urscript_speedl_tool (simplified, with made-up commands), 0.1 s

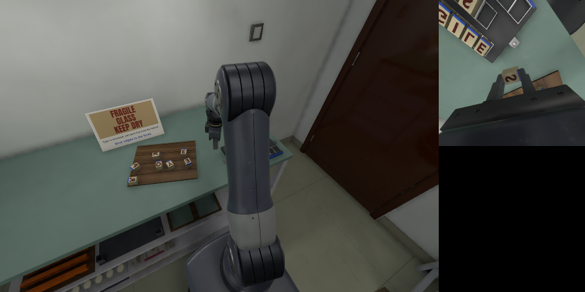R -15 575 557, -1 100 0, -10 0 -100, 34. Base. Head -26 47. Camera 1522, 0 73 69, 100 0 0

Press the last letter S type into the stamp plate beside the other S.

speedl(in_tool([0.254, -0.008, 0.023, -0.01, 0.04, -1.09]), a=5)
rq_move(199)
set_base([0.000, 0.000, 0.00])
set_head([0.00, 0.00])
